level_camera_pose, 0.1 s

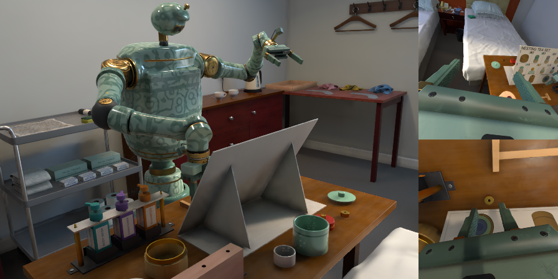R -46 464 1019, 0 100 -1, 60 1 80, 42. L 329 104 1542, 45 40 -80, -87 0 -49, 110. Base. Camera 534, -1 27 96, 100 4 0
R489616505500600499560501580042 L582526635545540420413500451110 B500500500

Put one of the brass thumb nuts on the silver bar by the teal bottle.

R489618505500600499560501580042 L582526636
